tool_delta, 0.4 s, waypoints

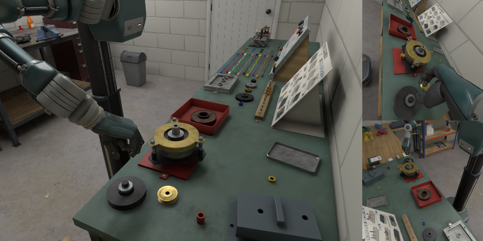R -161 401 516, 0 100 0, 91 0 42, 24, tips 15 27 124, 23 67 126, 6 66 125, -10 40 66, -21 39 60. Base. Camera 534, -1 51 86, 100 2 0

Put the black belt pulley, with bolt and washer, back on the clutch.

R481477562500500456501t501500500i500500499m500501500r500500500l500500500 B500500500
